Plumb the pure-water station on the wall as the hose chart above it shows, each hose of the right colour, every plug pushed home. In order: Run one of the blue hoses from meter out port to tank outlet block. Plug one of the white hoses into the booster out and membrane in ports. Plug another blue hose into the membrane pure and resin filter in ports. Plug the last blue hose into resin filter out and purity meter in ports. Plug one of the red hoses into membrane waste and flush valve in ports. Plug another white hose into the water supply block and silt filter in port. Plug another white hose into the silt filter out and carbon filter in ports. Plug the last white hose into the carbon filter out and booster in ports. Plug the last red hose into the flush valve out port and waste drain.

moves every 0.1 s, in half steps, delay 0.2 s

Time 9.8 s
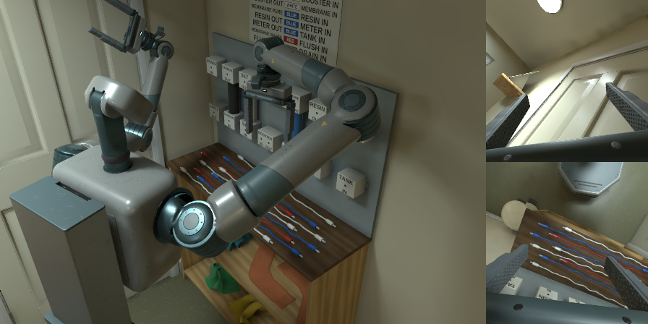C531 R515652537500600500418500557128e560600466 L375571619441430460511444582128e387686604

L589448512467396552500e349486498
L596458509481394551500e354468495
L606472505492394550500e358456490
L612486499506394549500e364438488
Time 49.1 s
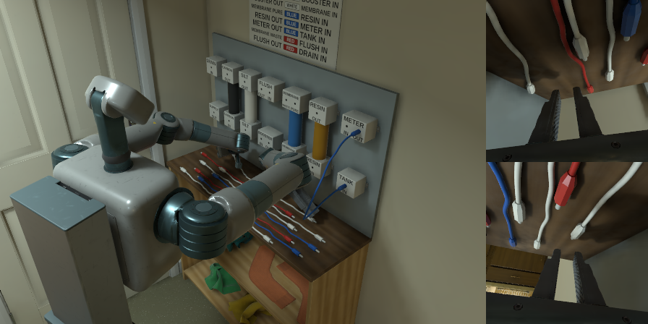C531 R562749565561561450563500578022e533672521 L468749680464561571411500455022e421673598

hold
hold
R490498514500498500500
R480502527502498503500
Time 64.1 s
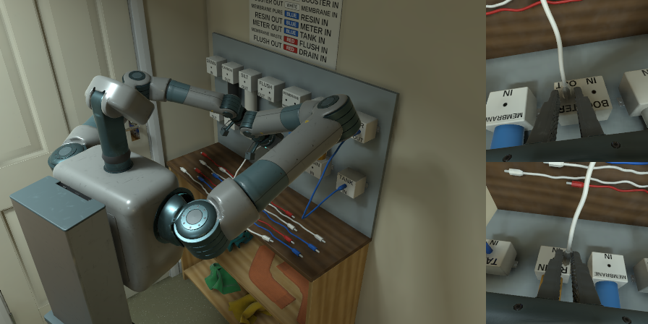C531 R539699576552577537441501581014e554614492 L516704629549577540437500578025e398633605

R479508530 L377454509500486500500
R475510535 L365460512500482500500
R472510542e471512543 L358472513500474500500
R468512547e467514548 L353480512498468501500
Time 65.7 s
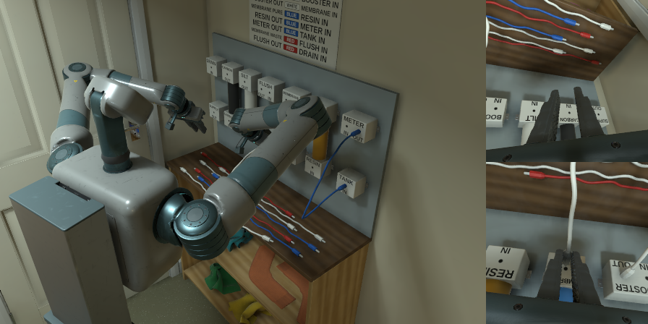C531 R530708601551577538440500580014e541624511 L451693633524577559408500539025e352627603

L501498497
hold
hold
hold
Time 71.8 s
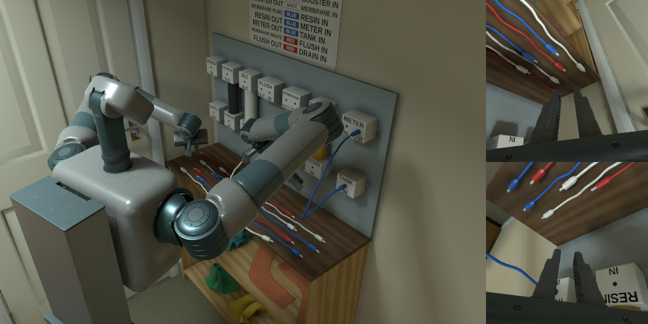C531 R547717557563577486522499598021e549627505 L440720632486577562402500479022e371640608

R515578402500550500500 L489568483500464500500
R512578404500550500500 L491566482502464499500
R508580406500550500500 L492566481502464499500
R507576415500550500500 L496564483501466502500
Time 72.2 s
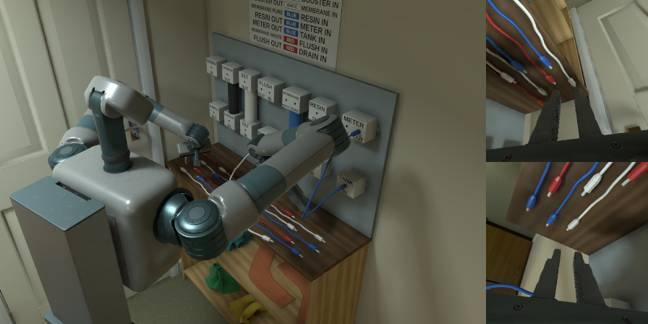C531 R550730542557577469548499588021e554636502 L438732631474577558408500460022e379647609

R504570426500546500500e522554483 L506562491500468500500
R506558446500538500500e513546491 L528552510500474500500
R510546467500528500500 L548542531500480500500
R513534487500520500500 L572532551500488500500
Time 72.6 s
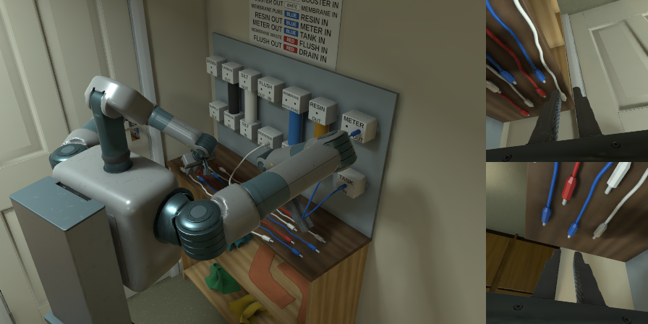C531 R551741530547577456569499572021e558644499 L439742630464577553417500444022e387655609

R517526501500514500500 L586524566502492499500
R518520510500510500500 L593518573502494499500
R518516512500508500500 L591514570502496499500
R514512510500506500500 L576510558
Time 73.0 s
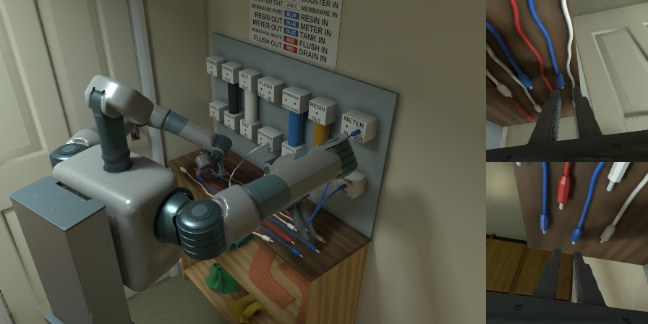C531 R554747529542576451576500565021e559649499 L451747639460577550421499439022e400660607

R509510506500504500500 L554508543502498499500
R505504504 L532502527
hold
hold
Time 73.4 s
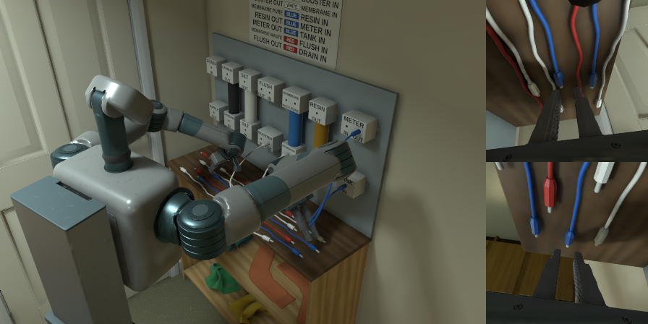C531 R556749531541576450578500563021e558651500 L461749647459577549423499437022e411663603

R499498498
hold
hold
hold
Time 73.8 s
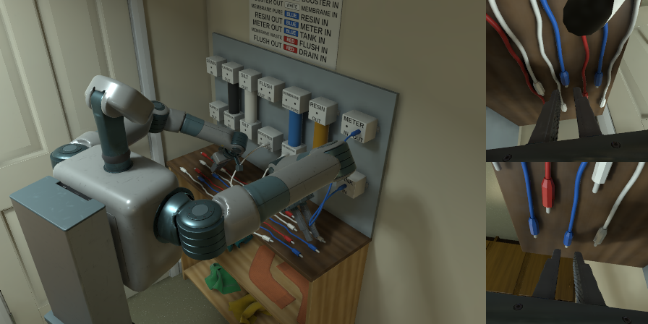C531 R556749531541576450578500563021e558651500 L462749648459576550422500437022e412663603

hold
R497498499 L497498499
hold
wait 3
R499506498500502500500 L498504497
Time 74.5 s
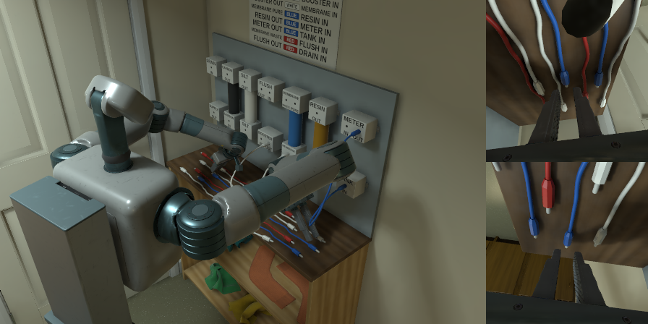C531 R556749531541576450578500563021e558651500 L462749648459576550422500437022e412663603

R498516497 L498512497
R499528496501504502500 L498522497
R499534496 L499530498
R499536496 L499532498
R498532497 L499530498
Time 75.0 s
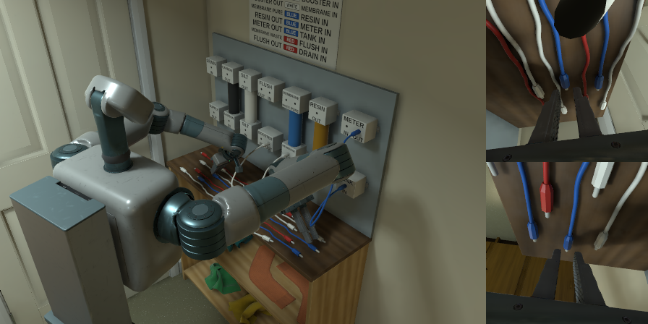C531 R556752531540577449579500562021e558653500 L462752648459576550422500437022e412665603

R499528498 L498526497
R499522498 L496522498
R499514498 L499514498
hold
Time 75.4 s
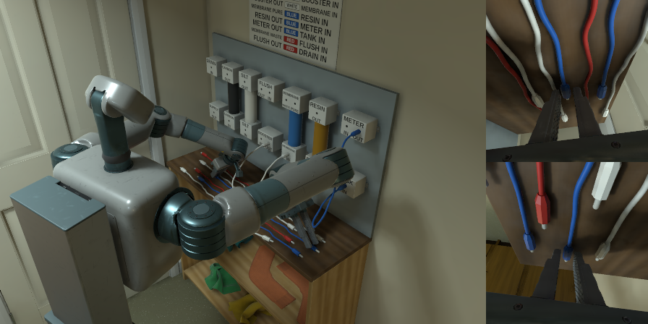C531 R556758531539577449579500561021e558657501 L461757648459576550422500437022e413668602

L499506498499502498500
R498500501
R498500501500500500478 L499506498499500498479
hold
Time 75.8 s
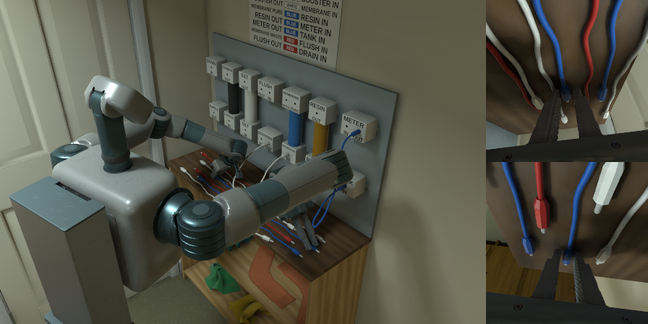C531 R556758531539577449579500561021e558658501 L462757648460576551422500437021e413669602

hold
hold
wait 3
R496488498 L495494496
R492474495 L492482491
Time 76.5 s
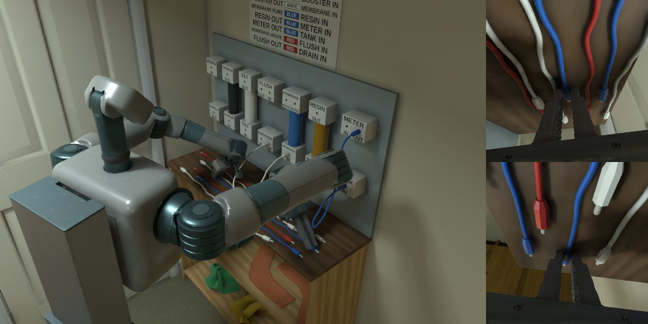C531 R556759531539577449579500561015e557658501 L462757648460576551422501437014e413669602

R481452486500498500500 L482460483497504499500
R467434471498494501500 L470438472499506498500
R447424451496488501500 L454428456499514496500
R431422435493480500500e505444490 L442430440499520496500
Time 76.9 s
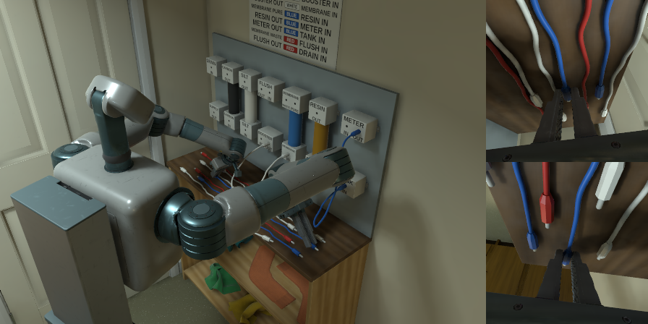C531 R553753529540577450578500562015e559654500 L460753646461577551421501439014e409665604

R418426425491474501500e498446497 L433438429498526494500
R412430419488468500500e490450507 L428444423498530494500
R411434422488466500500e486456511 L432442420497534492500
R418436429488464500500e478460521 L443436423497534492500e400448508
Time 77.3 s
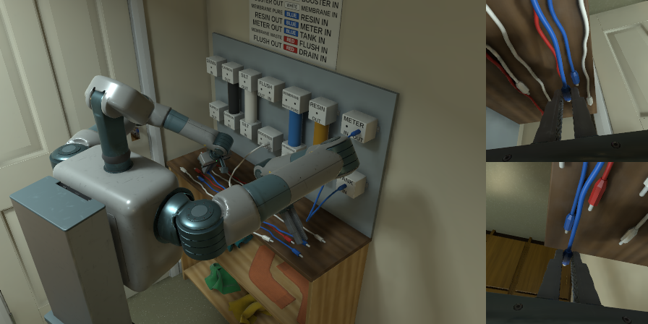C531 R542741519546576454569502572015e559644498 L451743636471578555414504450014e392656608

R438438452488464500500 L467418438497534492500e418440503
R457440478487466502500 L492398455497534492500
R478442503488466503500 L519380471497534492500
R491444520489466502500 L536368482499536491500
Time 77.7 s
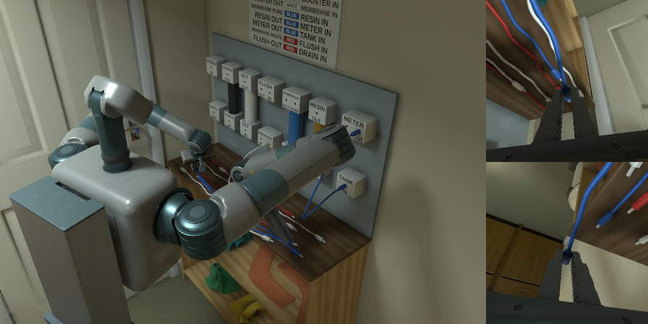C531 R531731510555573460553507585015e556637501 L444731626486580559406508467014e378647609

R498444530489464502500e471442514 L546362487499536491500
R498446534491464501500e462430518 L549358487499536491500
R498446537491464501500e462432515 L547358484499534491500
R498446537491466501500e469442508 L547356481499534491500
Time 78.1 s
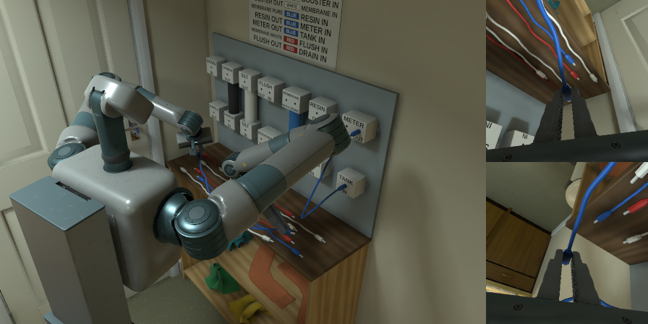C531 R530723515561572467535513593015e551629503 L450710624502581559402512486014e370635608

R496446538491466501500 L548358478501534490500
R496448538491466501500 L549358476501534490500
R495448539491466501500 L547358474499534491500e474440479
R491448542491466501500 L546356472499534491500e479442478
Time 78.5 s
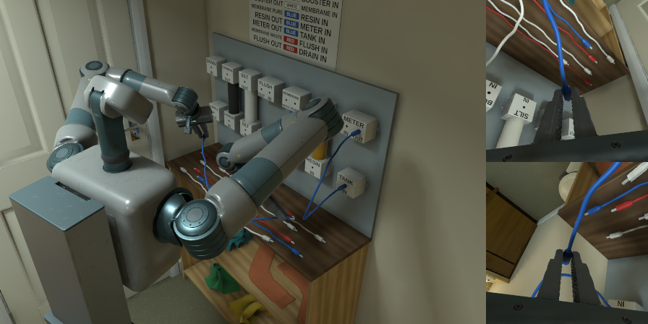C531 R529714521566571475517518597015e547620504 L458687621517580557402517505014e365624605

R490448543491466501500e492480498 L544356469499534491500e483444478
R488450541491466501500 L543356467499534491500e486450478
R488452541491466501500 L542358466499532491500e487454480
R490454543491466501500 L544362464498532489500e495460482
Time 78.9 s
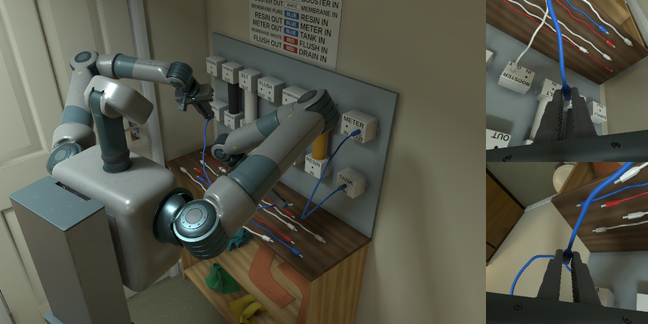C531 R527706528569570485498523597015e545615504 L465665617531580552405522523014e362615601

R498460552491464501500 L552378466500534488500e507468486
R511472564491464501500 L562400471500536488500
R531490585491460501500 L580436479500540488500
R550506603491458501500 L597466487500542488500
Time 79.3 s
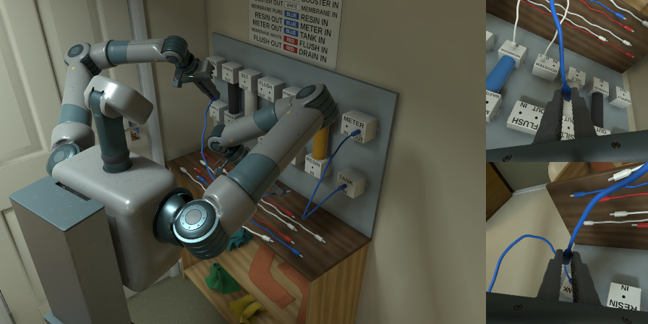C531 R527700536571570494479528594015e543611503 L473645612544578544412527540014e362609598

R564518616489454502500 L608490494500544488500
R571524623488454500500 L613502494498544487500
R572528622490454499500 L611508495498542487500
R571528616491458501500 L605508496498540487500
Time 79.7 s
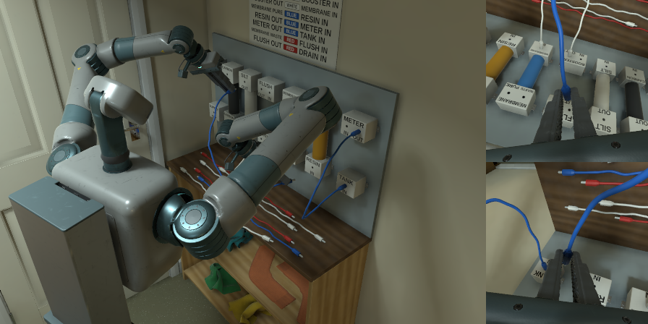C531 R535702554570571506458534584015e546614502 L489641611557576531426532559014e369612600

R565526601494466502500 L591512505500532488500e558536515
R561524582496476501500 L578512514502522492500
R549516557500484500500 L556510516501512494500
R533510533 L538506514
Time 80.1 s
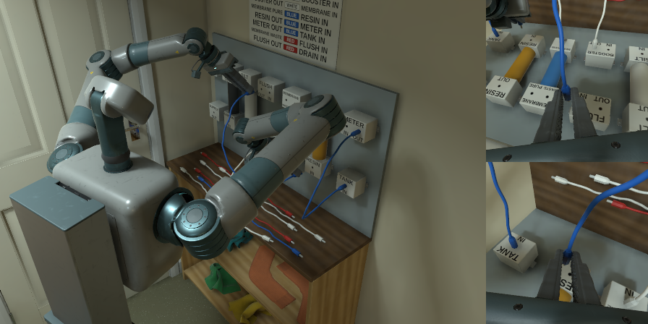C531 R546706572567572516443537573015e549619502 L504643612566572519440536571014e378617603

R519504514 L520502509
hold
R501498502500500500500
R500498500 L499498498
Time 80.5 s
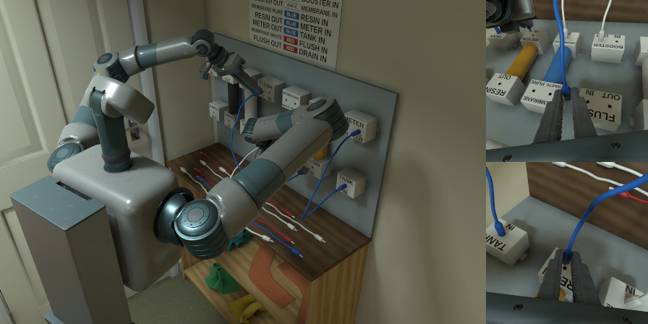C531 R550708576567572519440537571015e550621501 L509645614568571517442537573014e382619603

hold
hold
hold
hold
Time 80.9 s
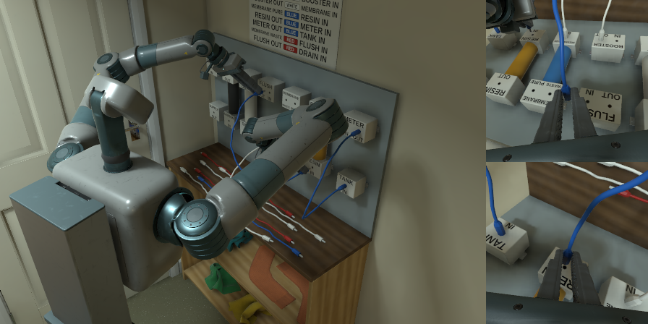C531 R550708576567572518440537571015e550621502 L509645614568571518442537573014e382619603

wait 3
R503500501
R505500504500498500500
R510500508
R514500510
R518498512
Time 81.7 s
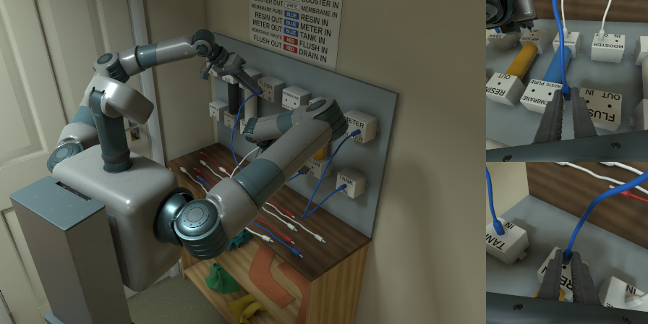C531 R551708577566572519439537570015e550621502 L509645614568571518442537573014e382619603

R519498514
R518498512
R514498510
R512498507
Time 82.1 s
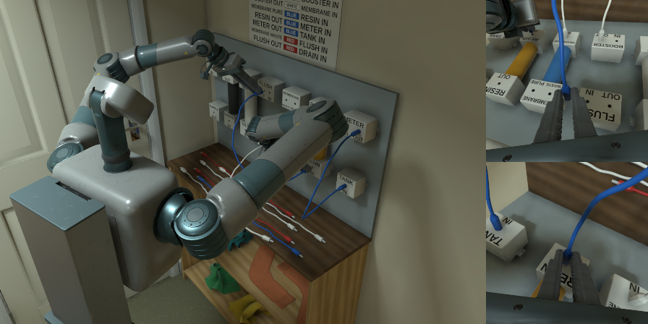C531 R554708579566573519439537570015e550622502 L509644614568571518442537573014e382619603

hold
hold
hold
hold
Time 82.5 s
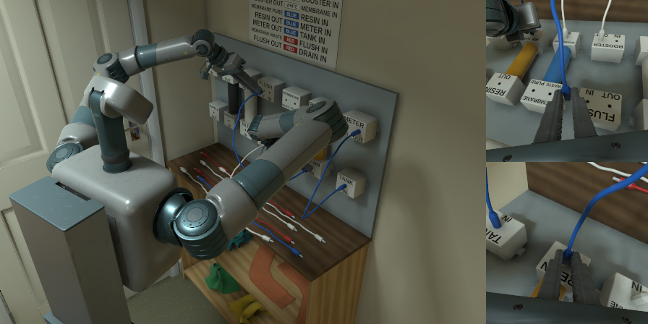C531 R555708580566573518439538570014e550622502 L509644614568571518442537573014e382619603

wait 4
R509498506502498496500
R517498511504498495500
R521496515
R523496516506498494500e498504504
R524494518505498497500e497498502
R523494516e497498502
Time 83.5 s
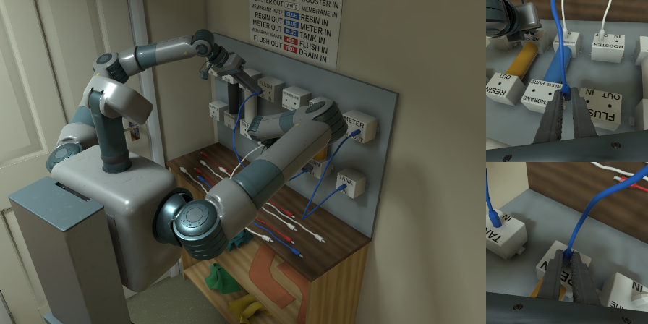C531 R555708580567572518439538570014e550623502 L509644613568571518442537573014e382619603

R514498510503498498500
R506500501502498499500
R502500499
R501502497
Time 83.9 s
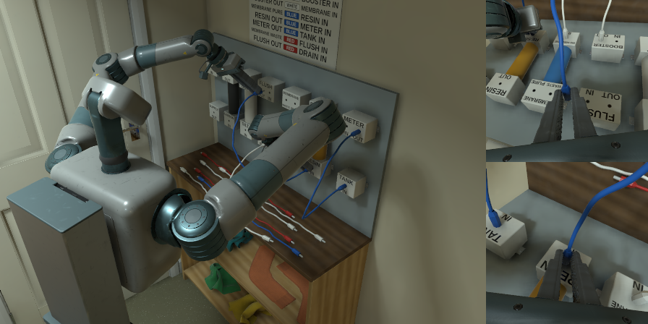C531 R555708581566573518440538570014e549622503 L509644614568571518442537573014e382619603

hold
hold
hold
hold
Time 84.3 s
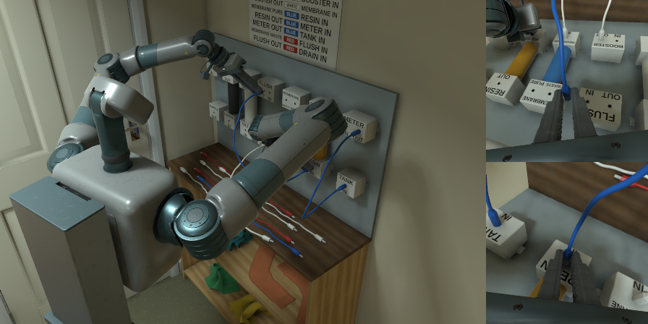C531 R556708581567572519440538570014e550622502 L509645614568571518442537573014e382619603

hold
R499500498
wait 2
R504498502
R509496506502498499500
R514496510503498498500
